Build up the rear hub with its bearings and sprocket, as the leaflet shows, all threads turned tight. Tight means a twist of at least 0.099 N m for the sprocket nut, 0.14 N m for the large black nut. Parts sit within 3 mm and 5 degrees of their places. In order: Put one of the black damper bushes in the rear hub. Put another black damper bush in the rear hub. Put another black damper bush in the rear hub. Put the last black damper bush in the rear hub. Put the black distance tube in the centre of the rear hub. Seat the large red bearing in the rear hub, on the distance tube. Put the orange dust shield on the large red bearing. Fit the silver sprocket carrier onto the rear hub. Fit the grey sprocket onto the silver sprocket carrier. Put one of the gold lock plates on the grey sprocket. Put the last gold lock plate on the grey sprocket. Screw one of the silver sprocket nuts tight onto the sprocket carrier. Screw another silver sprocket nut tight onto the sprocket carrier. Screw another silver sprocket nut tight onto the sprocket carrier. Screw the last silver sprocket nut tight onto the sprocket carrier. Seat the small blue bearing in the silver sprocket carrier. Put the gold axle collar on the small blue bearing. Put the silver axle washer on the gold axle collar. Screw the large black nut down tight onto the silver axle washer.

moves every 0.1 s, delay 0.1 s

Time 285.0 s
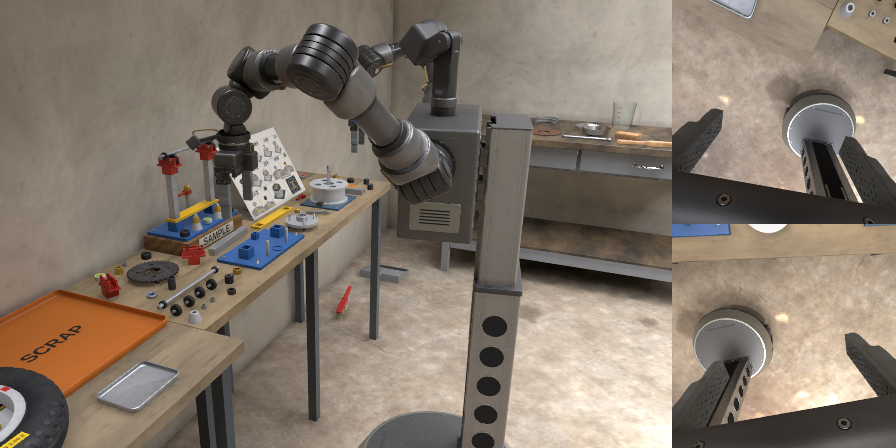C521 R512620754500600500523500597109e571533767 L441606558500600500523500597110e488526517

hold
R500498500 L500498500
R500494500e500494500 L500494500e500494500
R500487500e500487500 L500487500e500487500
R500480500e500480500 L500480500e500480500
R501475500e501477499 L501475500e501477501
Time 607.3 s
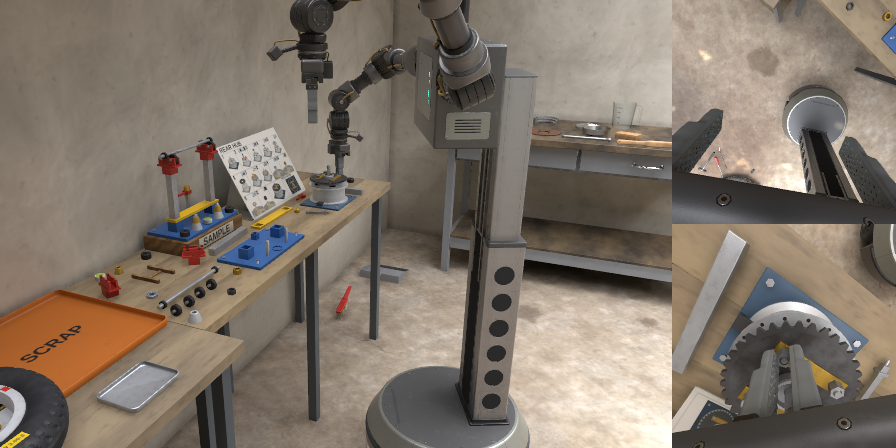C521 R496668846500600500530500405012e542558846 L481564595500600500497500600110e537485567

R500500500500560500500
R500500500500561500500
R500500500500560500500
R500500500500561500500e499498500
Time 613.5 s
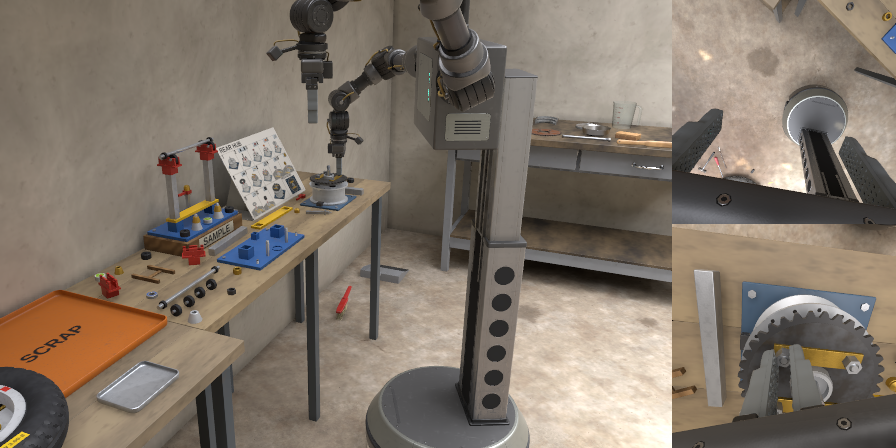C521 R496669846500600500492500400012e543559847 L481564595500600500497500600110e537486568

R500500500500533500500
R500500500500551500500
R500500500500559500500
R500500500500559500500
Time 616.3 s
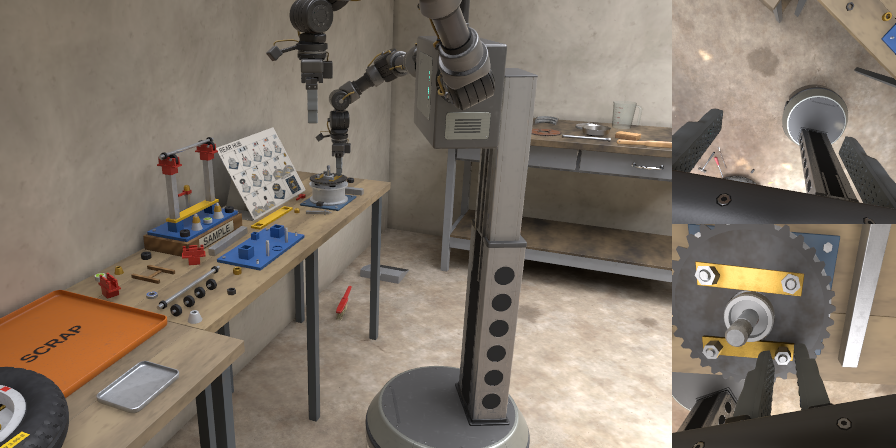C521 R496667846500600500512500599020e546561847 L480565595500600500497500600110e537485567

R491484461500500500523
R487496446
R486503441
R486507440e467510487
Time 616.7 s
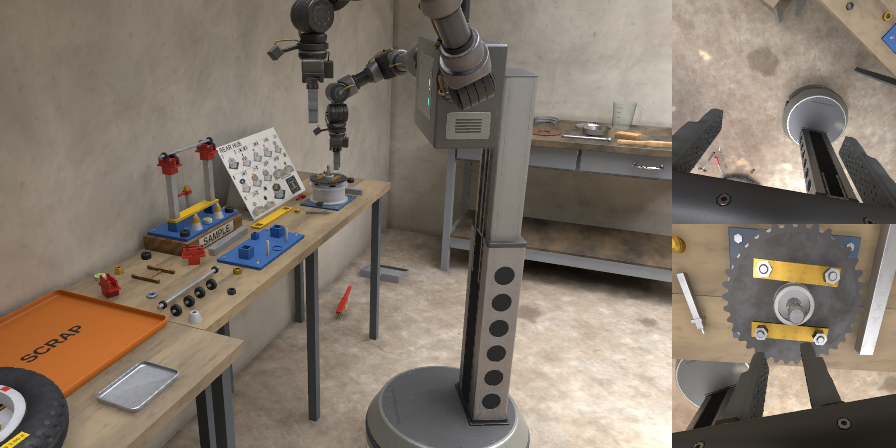C521 R493660833499600500512500599038e544560847 L481564595500600500497500600110e537485567

R487508444
R490506454
R494505465
R497502481
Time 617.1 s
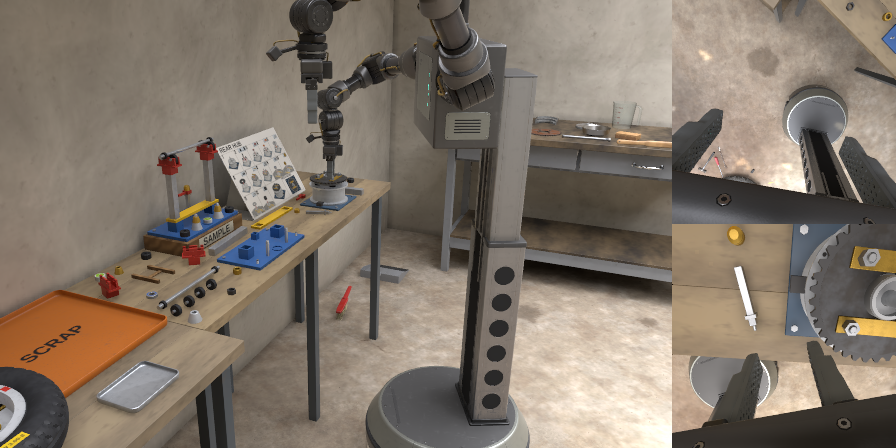C521 R488663812499600500512500599043e532564842 L480565595500600500497500600110e537485567

hold
hold
hold
hold
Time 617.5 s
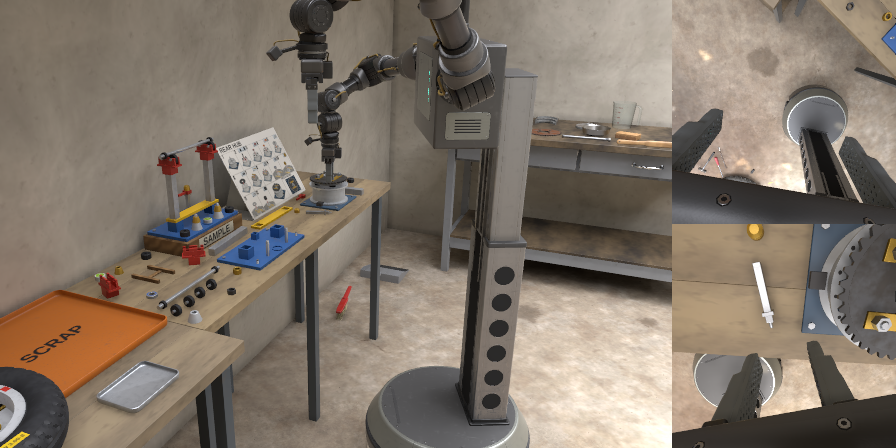C521 R487663807499600500512500599043e529565840 L481564595500600500497500600110e537485567

hold
R499501500
hold
hold
hold
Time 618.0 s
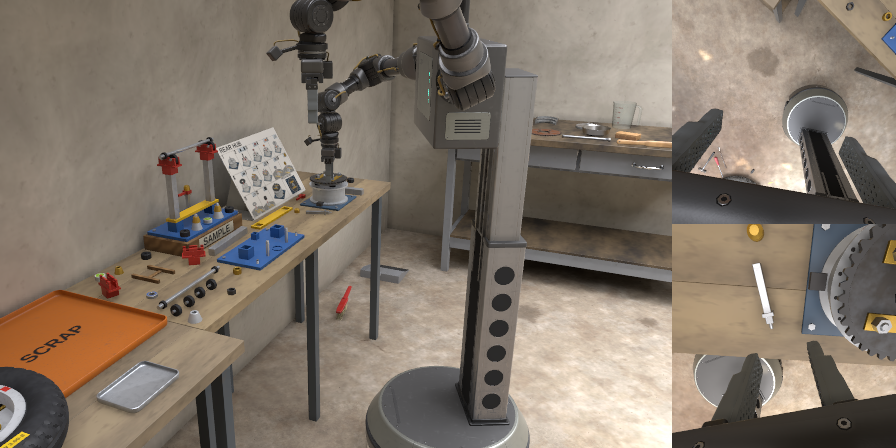C521 R486664807499600500512500599043e529565840 L481565595500600500497500600110e537485567

hold
B503500506
B509500516
B516500529
R497500498 L497502498 B523501540
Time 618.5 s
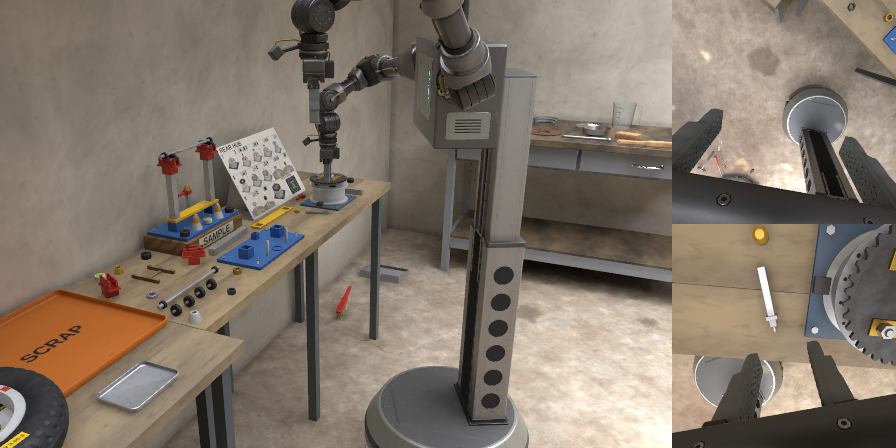C521 R483663805499600500511500599043e525565839 L482564593500600500495500600110e538485566

L497502497 B529501551
R497500497 B534502560
B538502567
L501500498 B541503573
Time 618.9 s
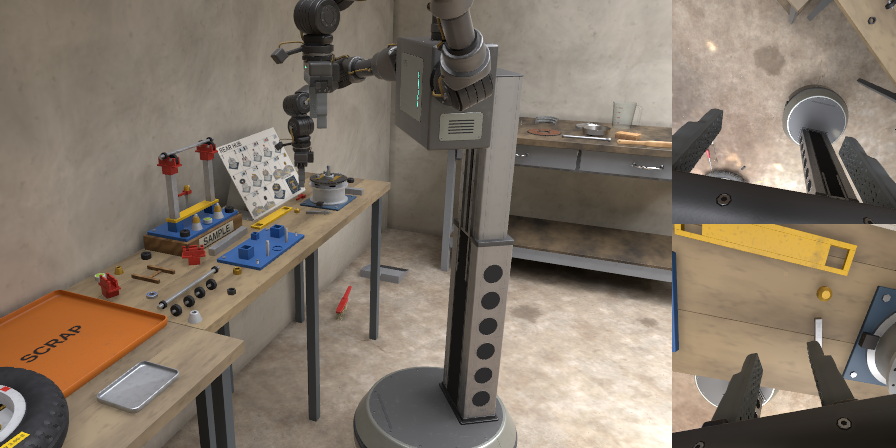C521 R457664788499600500497500600043e493565827 L485564578500600500481500598110e545485559

B544503578
R500500498500499500500 B546504581
R499500498 B546503580
B546504580
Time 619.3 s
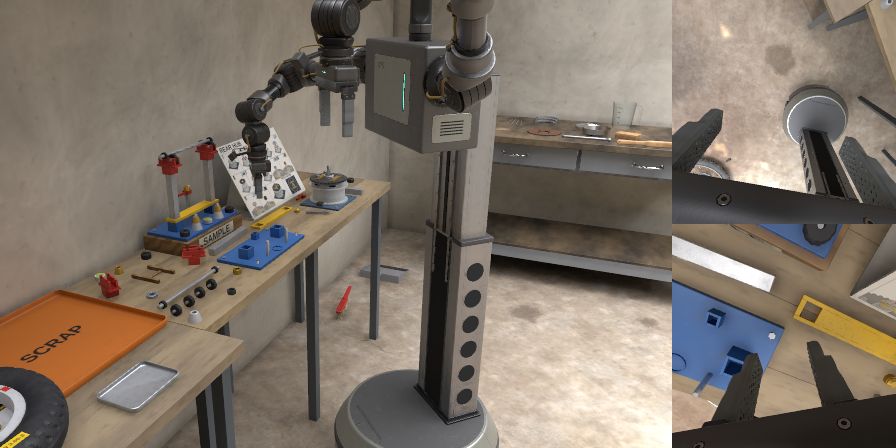C521 R421664753499600500474500597043e448565800 L495564555500600500460500592110e558485550

B544503577
B542503574
B538503565
B533502558
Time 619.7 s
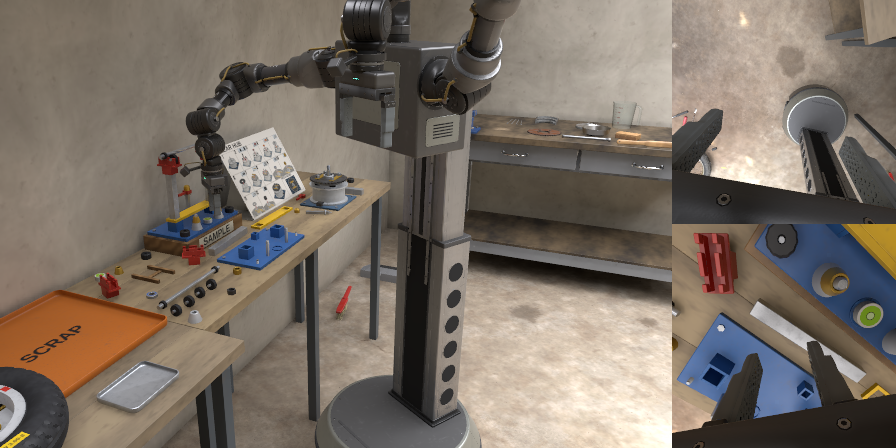C521 R392664710500600500452500588043e408566762 L510565534500600500440500580110e572485544

R502499502 B528502549
B522501538
L500499502 B516501528
R501499503500501500500 B510501516
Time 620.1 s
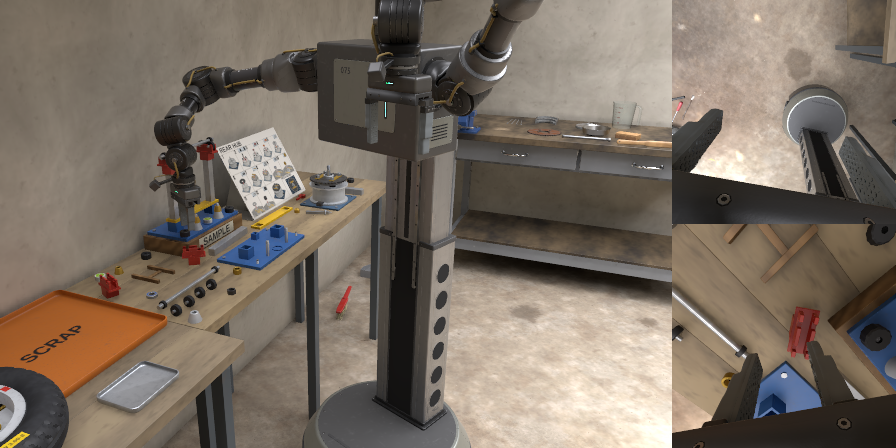C521 R380664679500600500440500580043e388565733 L522565522500600500429500570110e582485541

R500500503 L499499503
hold
hold
R501499501
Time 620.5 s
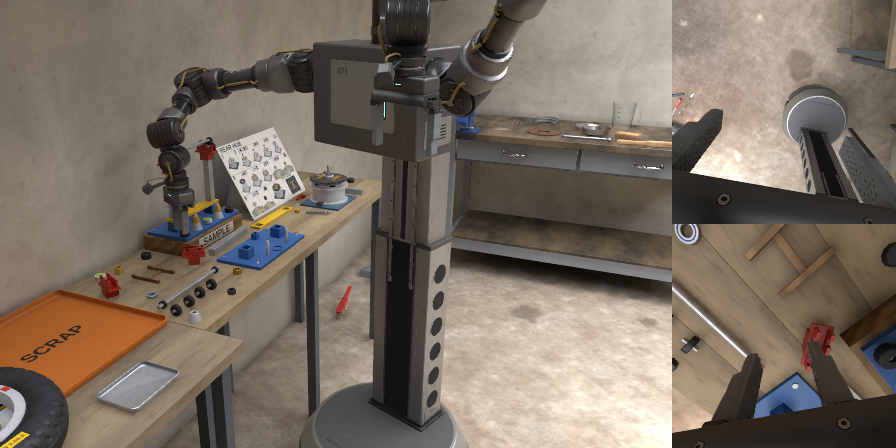C521 R378664674500600500438500579043e384565727 L524565520500600500427500568110e583485541

hold
hold
hold
hold
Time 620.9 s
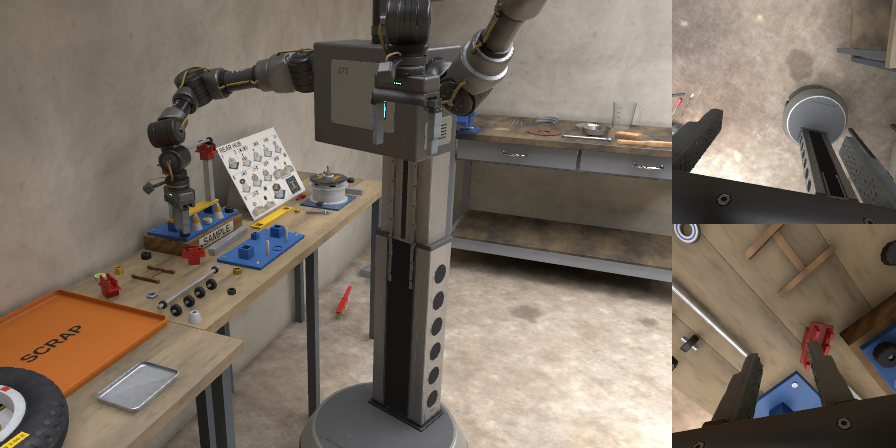C521 R378663674500600500438500579043e384565727 L524565520500600500427500568110e584485541

hold
hold
hold
R496503486 B500500500
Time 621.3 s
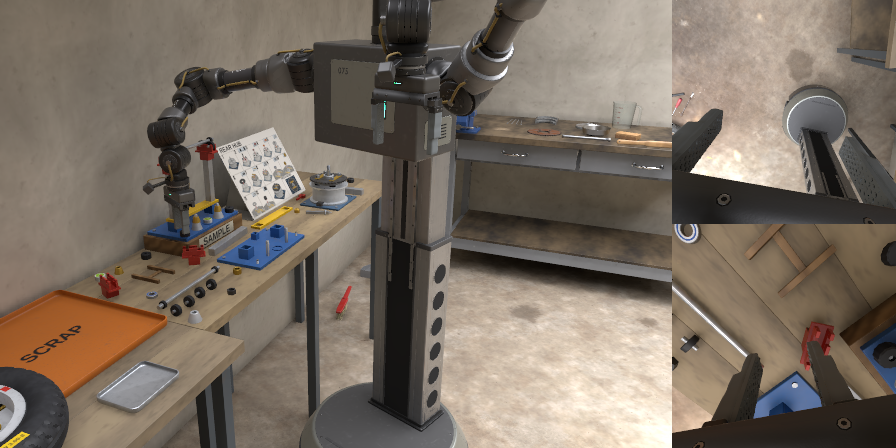C521 R378663674500600500438500579043e384565727 L524564520500600500427500568110e584485541

R491506472
R486509456
R482511447
R481513442
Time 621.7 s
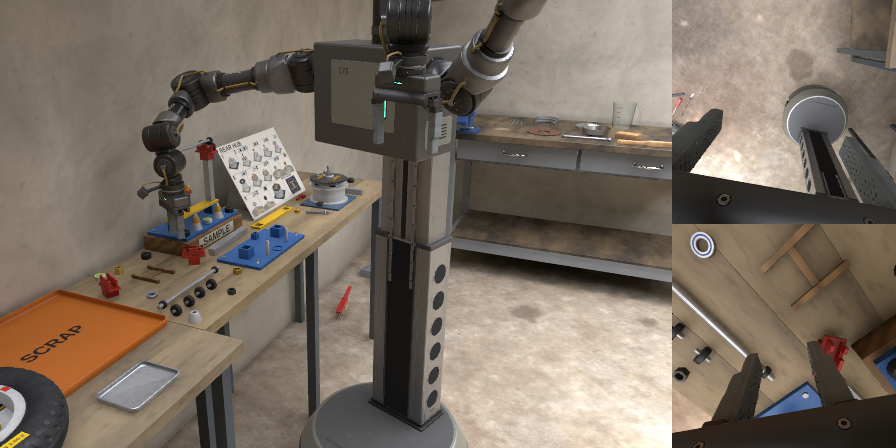C521 R375665665500600500438500579043e382568718 L525564521500600500427500568110e584485541

R481513441
R482514443e502511436
R483518447e507512438
R487533461e512519447
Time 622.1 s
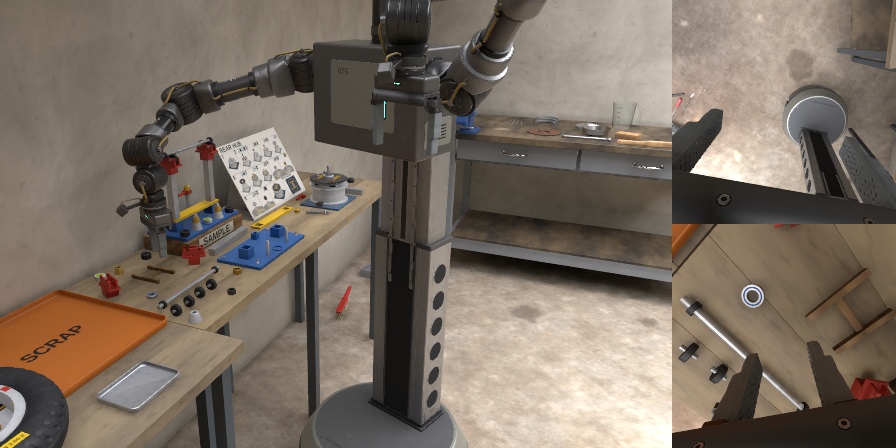C521 R367671643501600500438500579043e381573695 L524565520500600500427500568110e584485541

R493546478
R497548493
R499537499
R499520502
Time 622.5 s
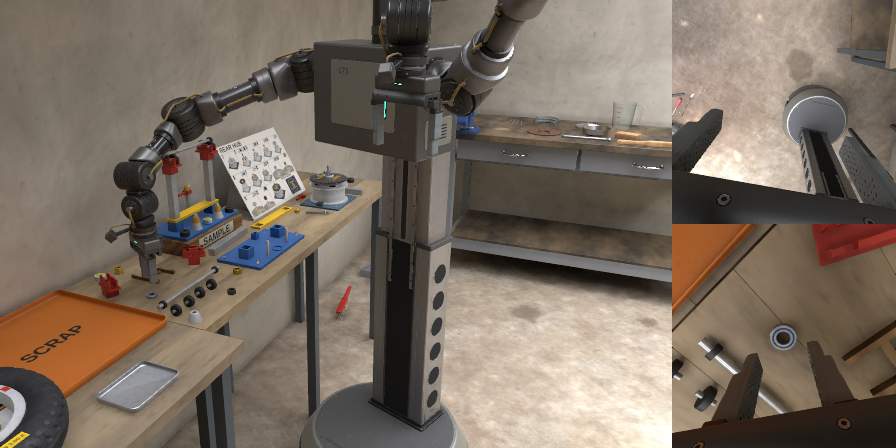C521 R364685632501600500438500579043e386582677 L524565520500600500427500568110e584485541

hold
R500501501
hold
hold
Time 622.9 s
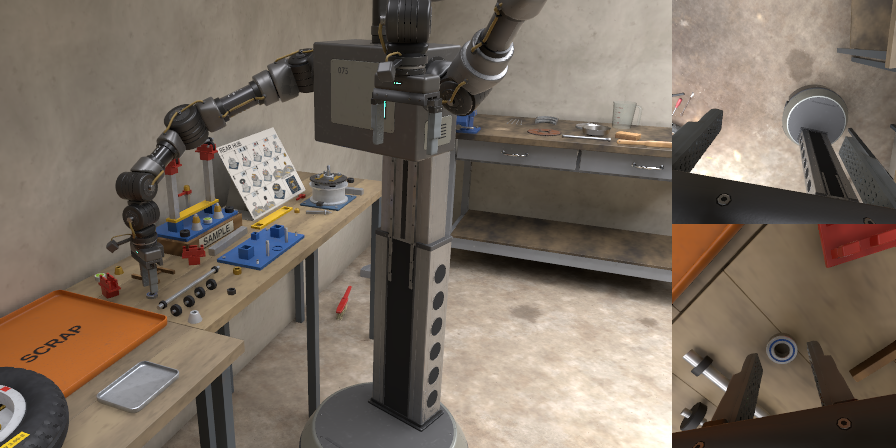C521 R364691632500600500438500579043e388586676 L524564520500600500427500568110e584485541

hold
R501505500
R502510499
R502512499
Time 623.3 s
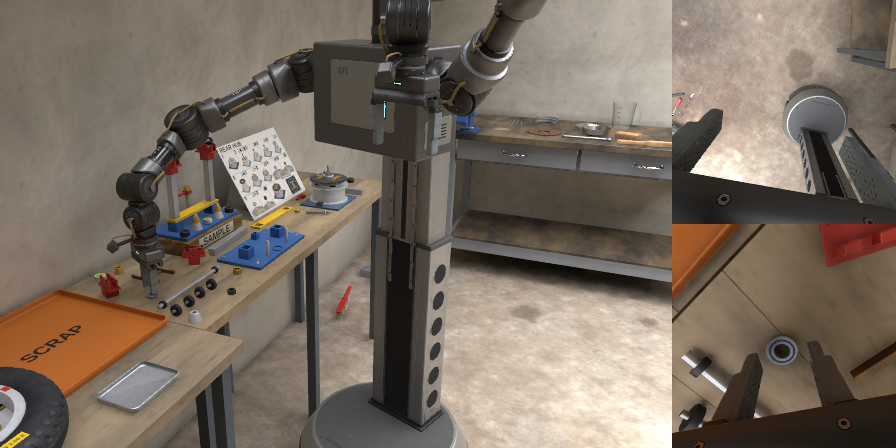C521 R364692632500600500438500579043e388586676 L524564520500600500427500568110e584485541

R501511499
hold
hold
R500500500
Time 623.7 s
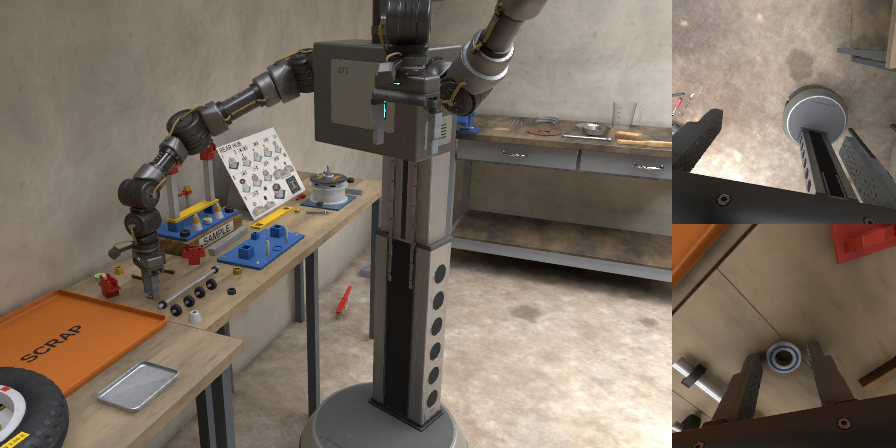C521 R364695632500600500438500579043e390589674 L524565520500600500427500568110e584485541

R500500500500500500460
R500500500500500500460
R501500500500500500460
R501500500500500500469
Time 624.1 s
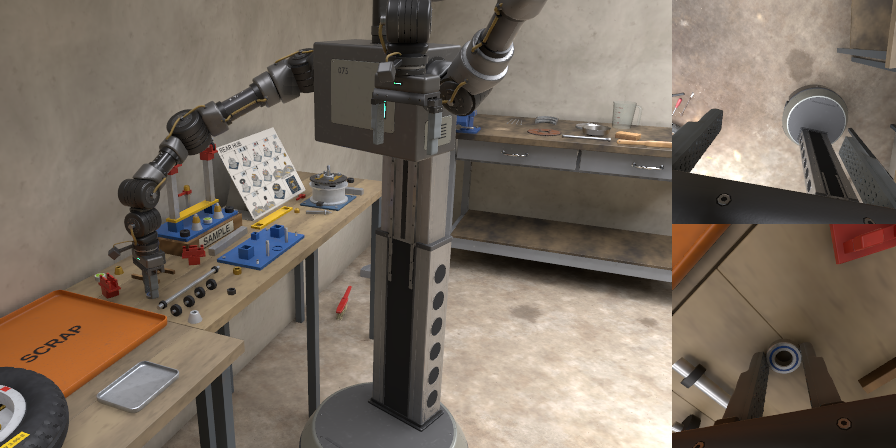C521 R364695632500600500438500579030e390589673 L524565520500600500427500568110e584485541

hold
R500500500
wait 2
R500488500
R500475500
R499460500
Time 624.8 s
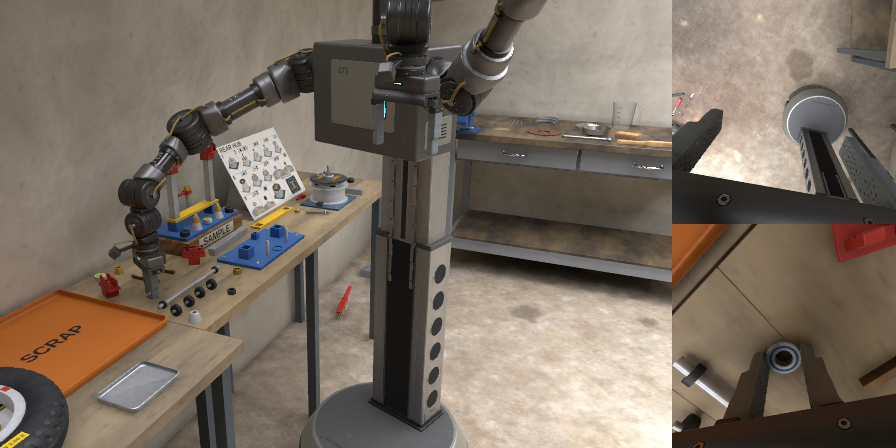C521 R365694632500600500438500579030e390588674 L524565520500600500427500568110e584485541

R500452501
R500447501e485468516
R500448500e487467512
R500457500
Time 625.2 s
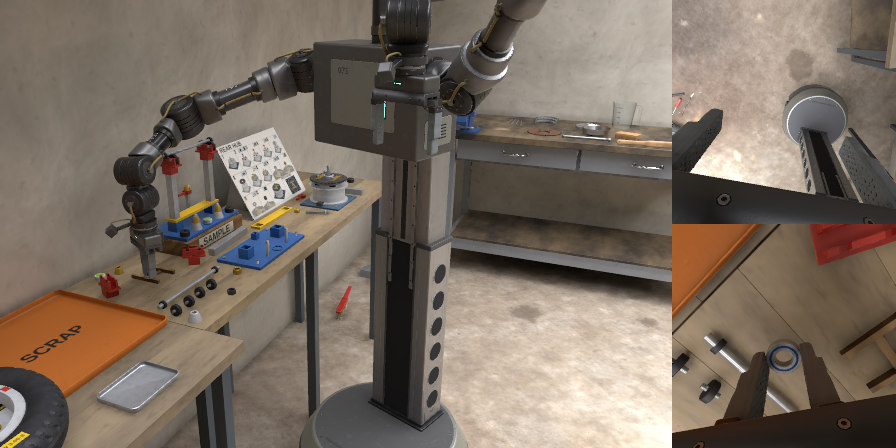C521 R364677632500600500438500579030e384578681 L524564520500600500427500568110e584485541

R500470500
R500484500
R500494500
hold
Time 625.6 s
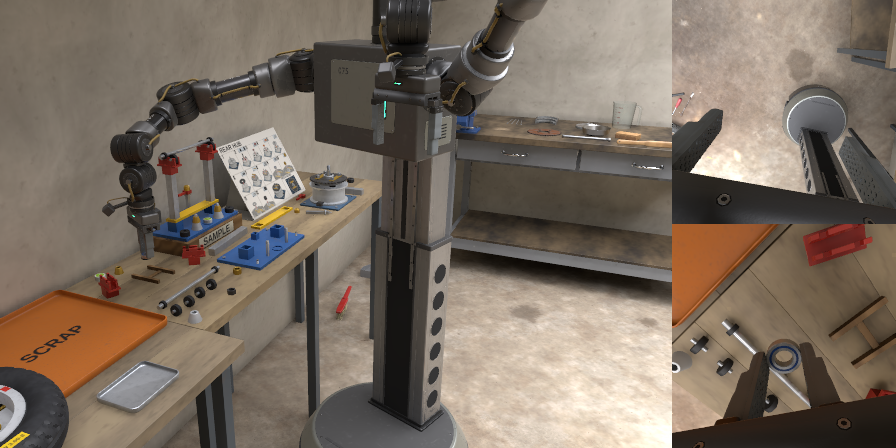C521 R364664632500600500438500579030e381570684 L524565520500600500427500568110e584485541

hold
hold
B498500500
B493500498
B486500496
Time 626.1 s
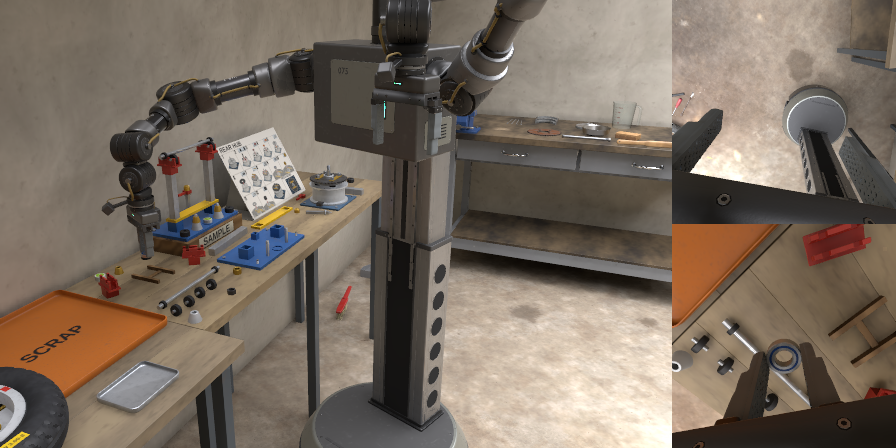C521 R364664632500600500438500579030e382570684 L524565520500600500427500568110e584485541

B478500495
B471500494
B463500493
B456500490
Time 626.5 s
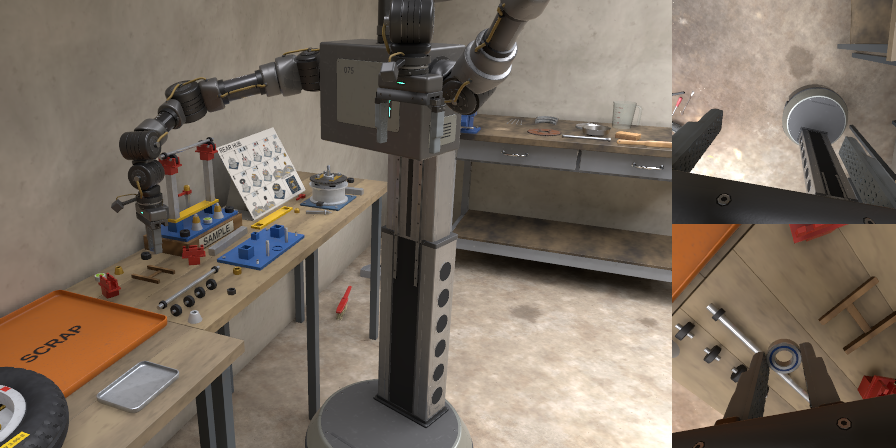C521 R369664641500600500440500580030e388570693 L527565526500600500428500570110e587485546

B450500488
B445501486
B440501485
B436501484
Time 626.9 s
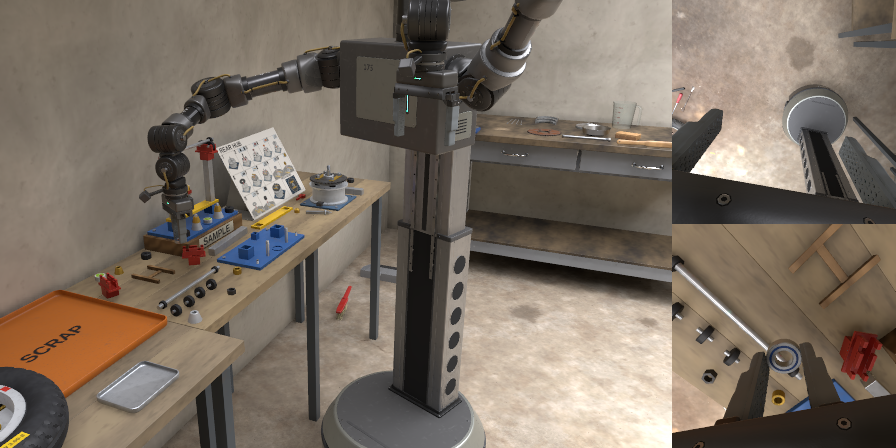C521 R383664661500600500442500582030e403570712 L537565541500600500431500572110e597485559

B432501484
B428501482
B426501482
B426501481
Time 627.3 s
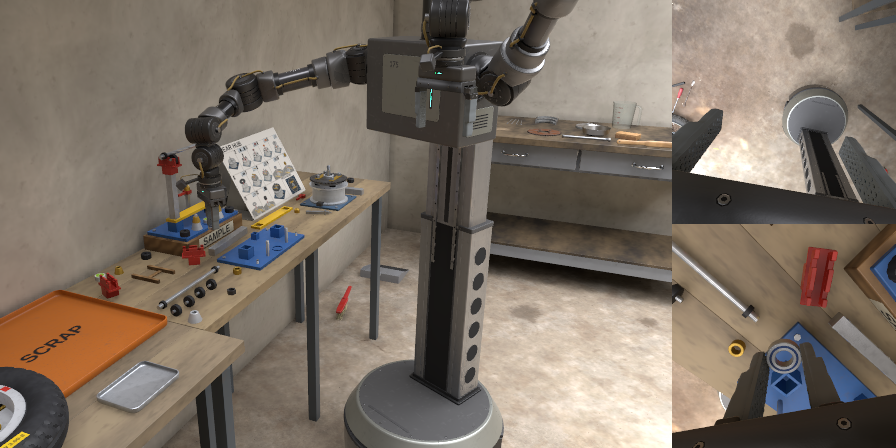C521 R402664688500600500446500584030e425570739 L550565561500600500434500575110e612485576

B424501481
B425501481
B428501482
B429501481
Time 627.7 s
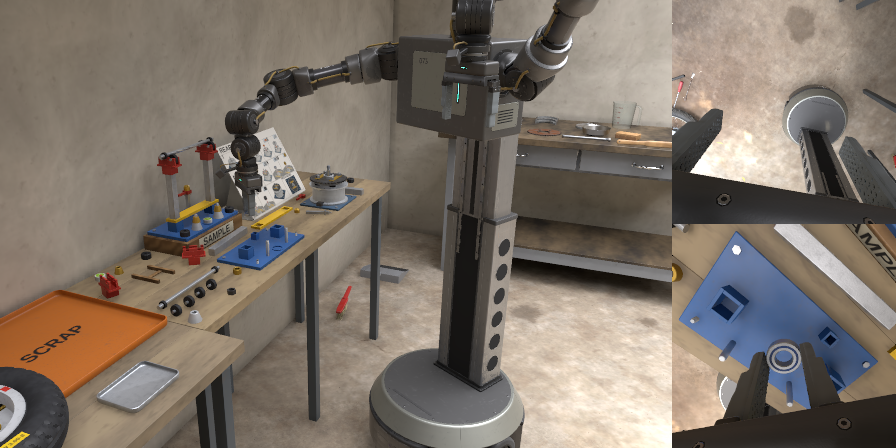C521 R426664717500600500451500587030e451570767 L567564583500600500438500579110e629485594

B431501482
B436501484
B439501485
B444501486
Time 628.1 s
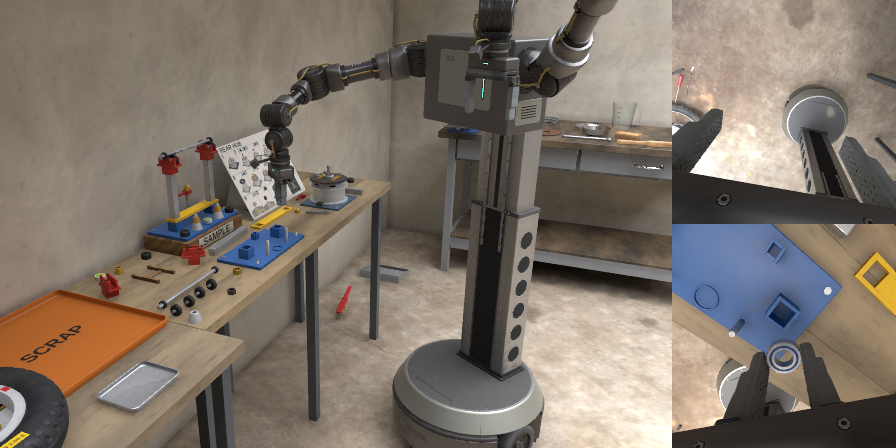C521 R449664744500600500456500590030e476570791 L583564602500600500442500582110e645485610

B449501487
B456501490
B463501492
B470500493
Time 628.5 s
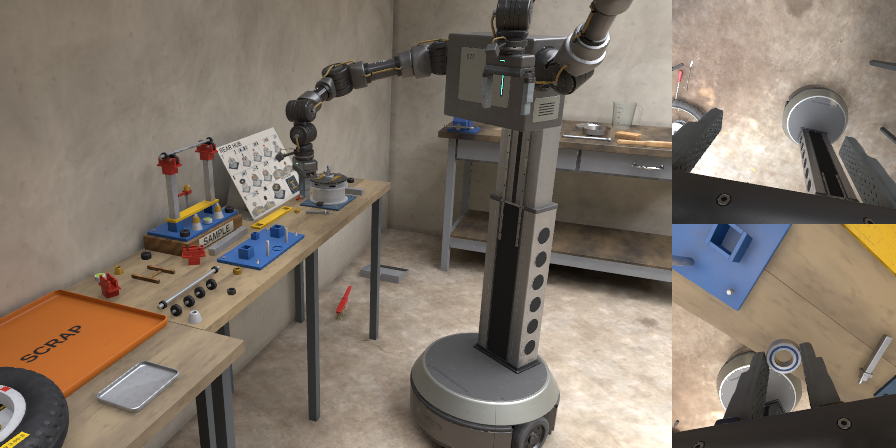C521 R467664763500600500459500591030e496570809 L596564616500600500446500584110e658485621

B477500495
B485500496
B493500497
hold
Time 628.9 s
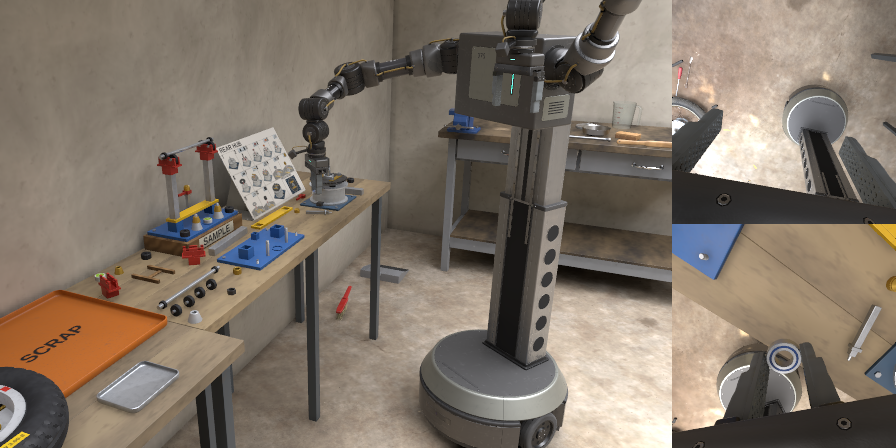C521 R476664771500600500461500592030e506570817 L602564622500600500447500585110e664485626

hold
R500498511 B500500500
R503494526
R506490542
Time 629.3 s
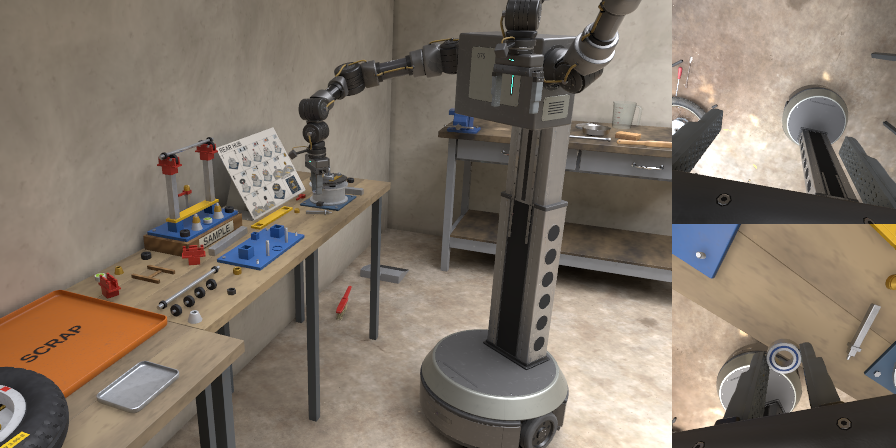C521 R476664771500600500461500592030e506570818 L601565621500600500447500585110e665485626

R508489551
R507489556
R506489556
R506489554500501499500
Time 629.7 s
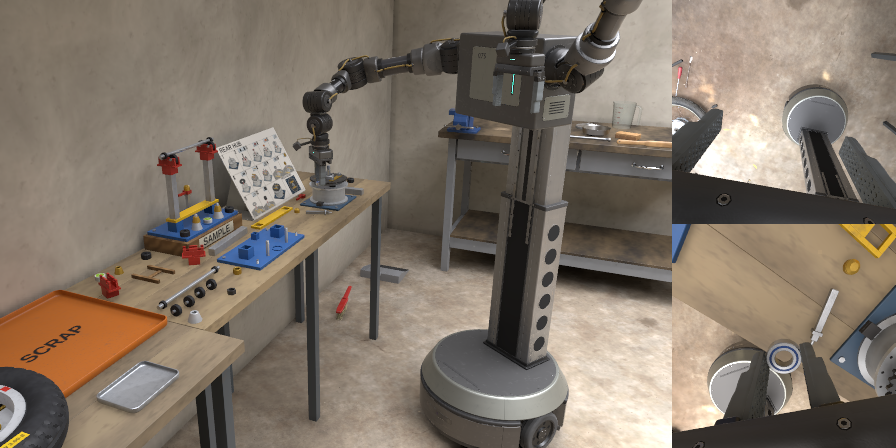C521 R479660790499600500461500592030e510567836 L602564622500600500447500585110e665485626

R507489554
R507488556
R507488555
R507488556
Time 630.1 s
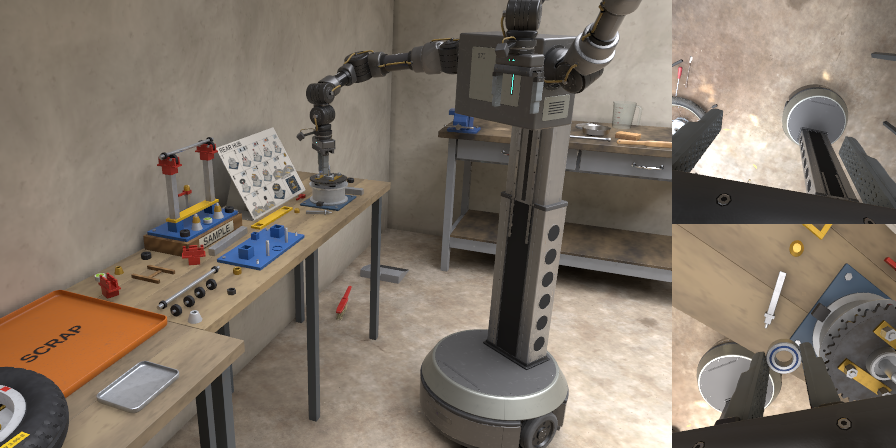C521 R481656811500600500461500592030e517563853 L602565622500600500447500585110e665485626

R506489556
R506493555
R506497550500501500500
R504508535
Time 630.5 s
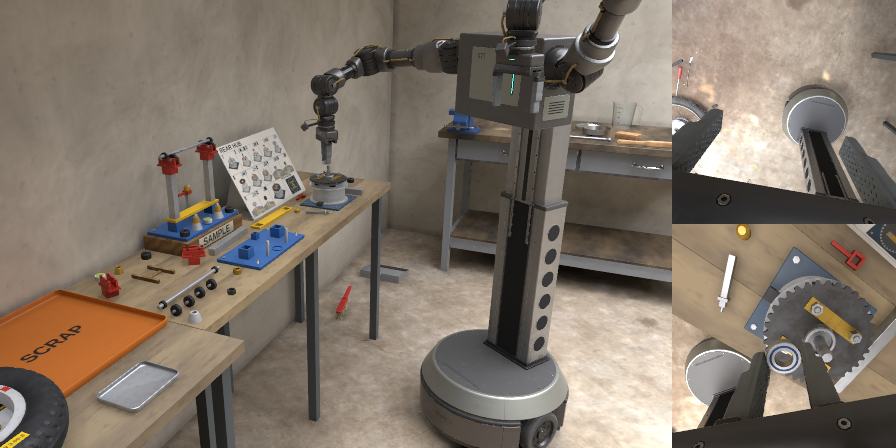C521 R484652832500600500461500592030e526558868 L602564622500600500447500585110e665485626

R502515519
R501514506
hold
R500501499
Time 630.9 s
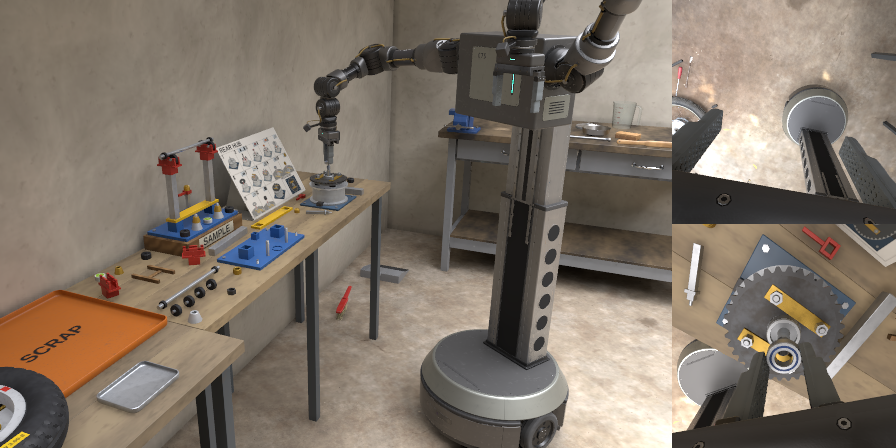C521 R485656842500600499462501593030e530559872 L602564622500600500447500585110e665485626

hold
hold
hold
R500501500
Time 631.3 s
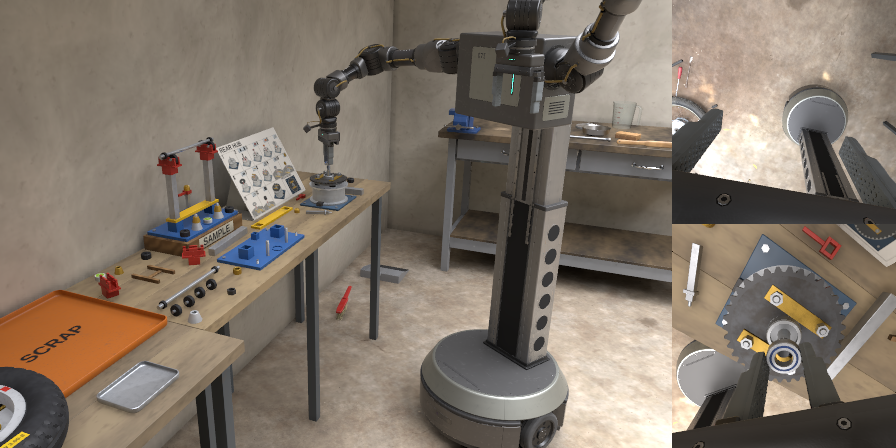C521 R485656842500600500462500593030e530559872 L602565622500600500447500585110e665485626

R500502500501500501500
R500505500
R500507500
R501506500
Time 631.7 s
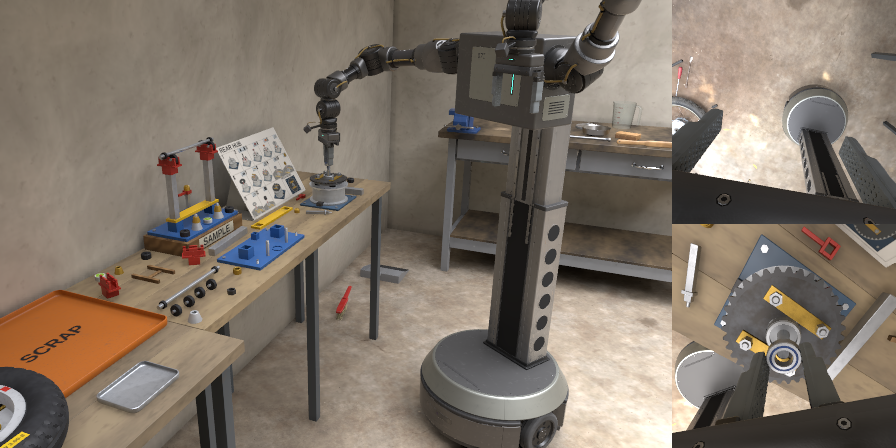C521 R485657842499600500462499593030e530559872 L602565622500600500447500585110e665485626

hold
hold
hold
R501503500500500499510
R501503500500500499508
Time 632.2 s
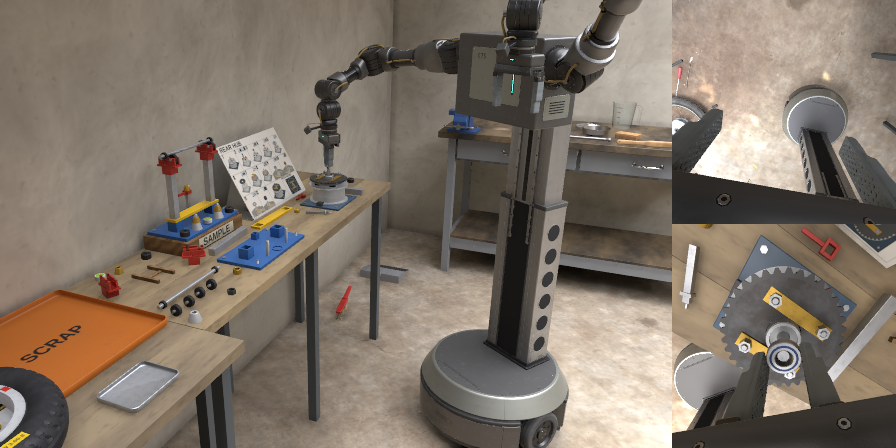C521 R485658842499600500462499593030e530559872 L602565622500600500447500585110e665485626

hold
hold
R499497500
R499491500
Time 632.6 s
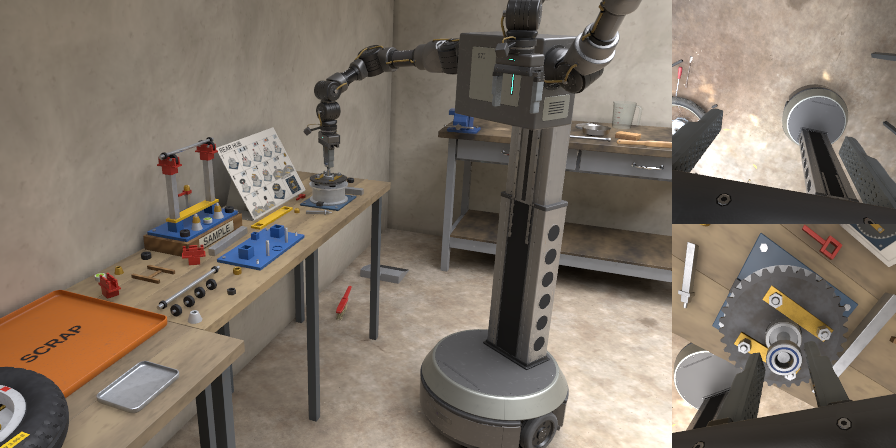C521 R485659842500600500462499593038e530560871 L602565622500600500447500585110e665485626

R499489500500500500481
hold
hold
hold
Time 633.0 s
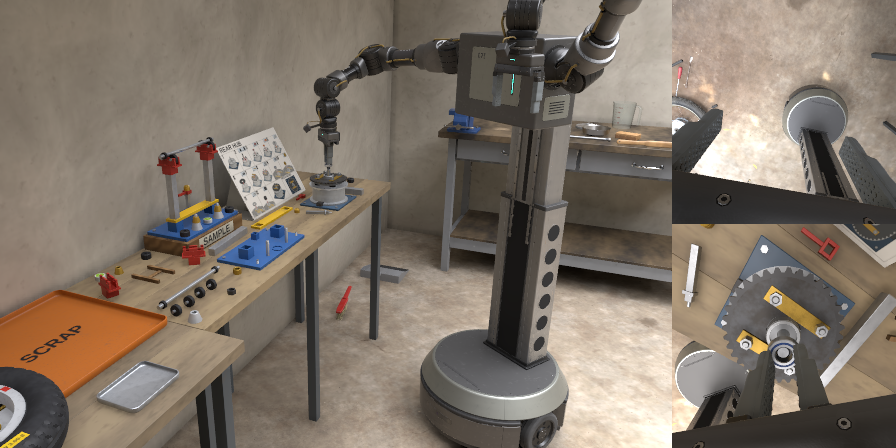C521 R485656842500600500462500593019e530559872 L602565622500600500447500585110e665485626

R500502499
R500505499e498498498
R500511500
R500516500
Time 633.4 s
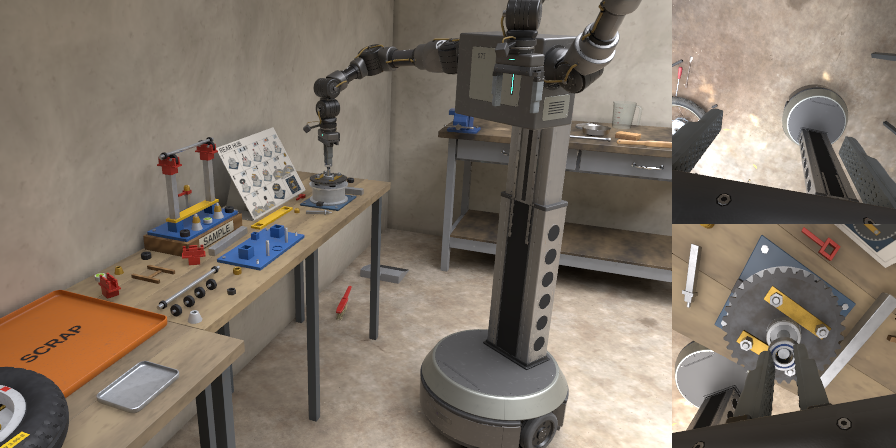C521 R485657842500600500462500593019e530559871 L602565622500600500447500585110e665485626

R500525500
R499532501
R499532501
R499527501
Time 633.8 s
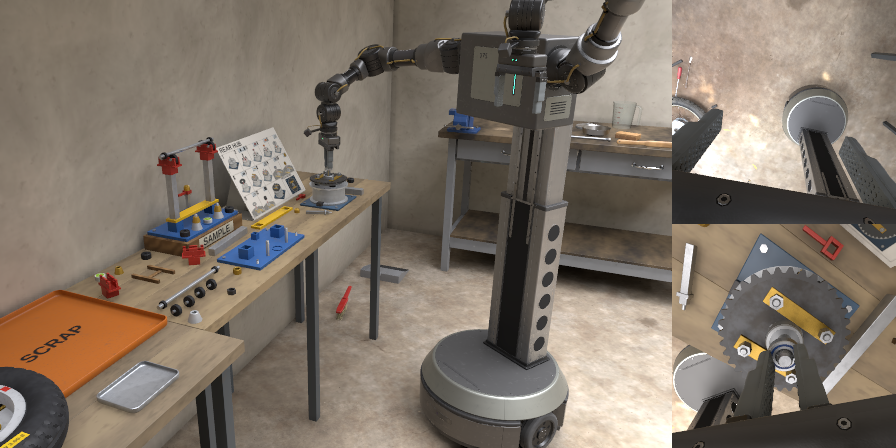C521 R485662842499600501462499593019e528560870 L603565621500600500447500585110e665485626

R500522501
R500520501
R500517501
hold
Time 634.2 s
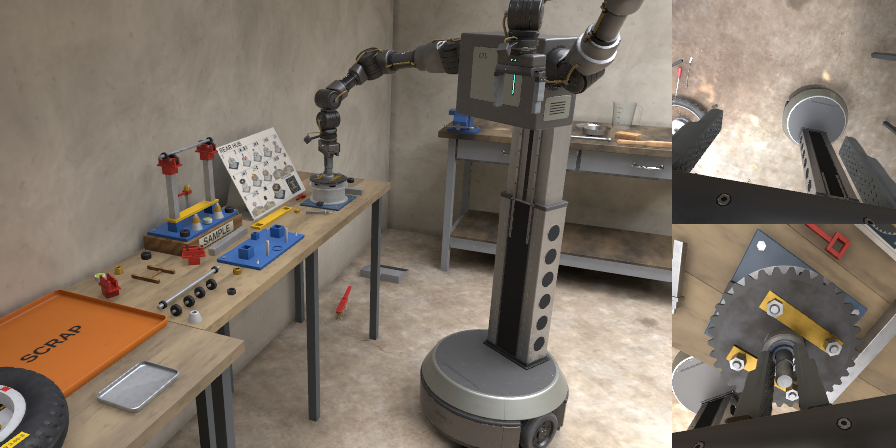C521 R485668842499600500462499593019e527563868 L603565622500600500447500585110e665485626

hold
hold
R499501501
R499487501
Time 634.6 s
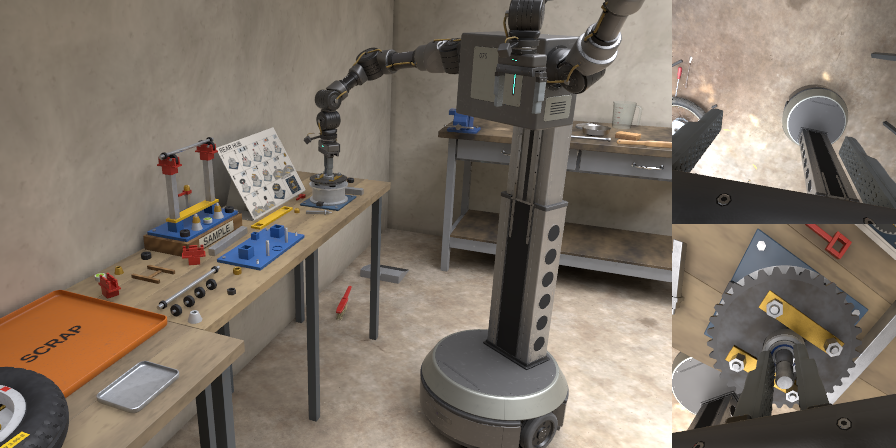C521 R485668842499600500462499593019e527563868 L603565621500600500447500585110e665485626

R498467501
R497452500
R493460500
R487477501
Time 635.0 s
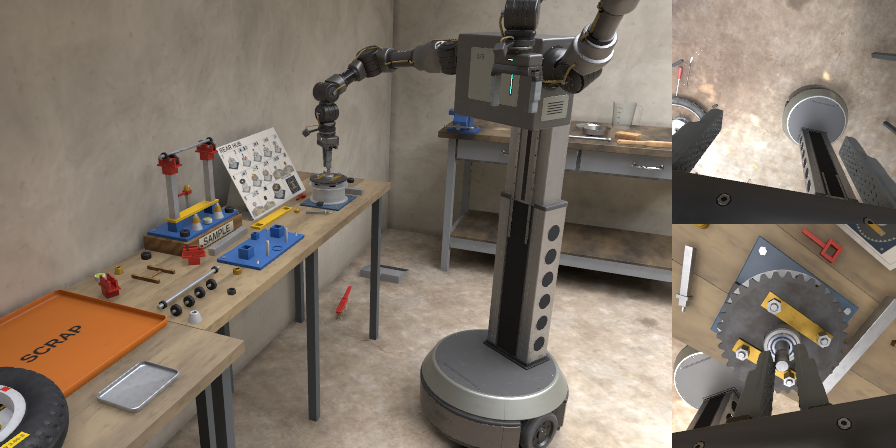C521 R484658842500600500462500593019e529559871 L601564622500600500447500585110e665485627

R487493502
hold
hold
hold
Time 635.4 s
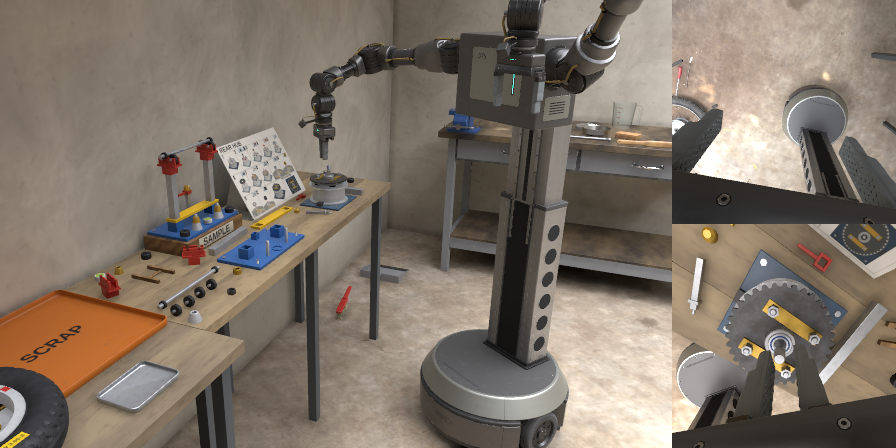C521 R480652842500600500462500593019e528558870 L602565622500600500447500585110e665485627

hold
hold
hold
R500500499
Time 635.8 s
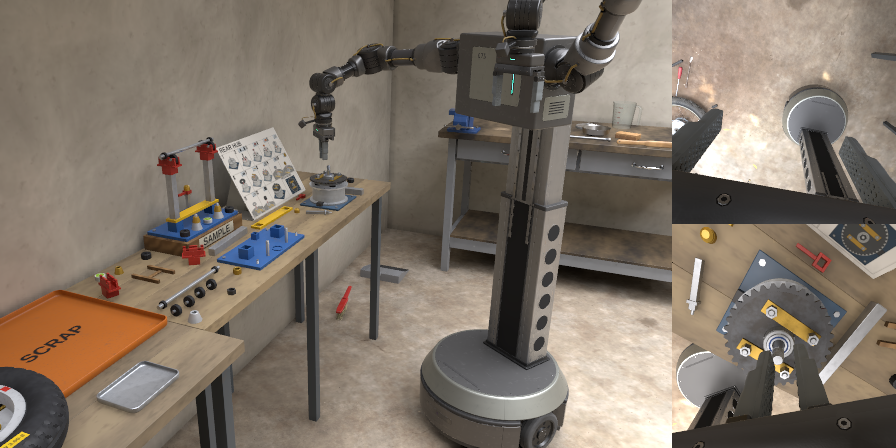C521 R481652843500600500462500593019e528558870 L602564622500600500447500585110e665485627

hold
R501500500
hold
hold
